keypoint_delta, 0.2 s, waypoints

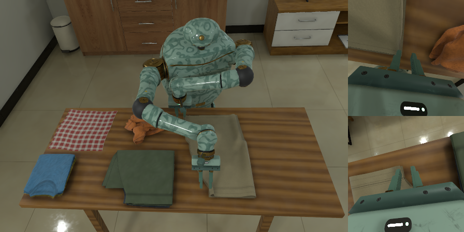R 61 1016 616, -4 85 -53, -100 0 7, 26. L -33 1021 1037, 0 99 11, -100 -1 8, 26. Base. Camera 1827, -5 70 71, 100 7 0

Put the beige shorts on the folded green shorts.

R498484501499500499499500500 L497486500501499500501499500 B500500500
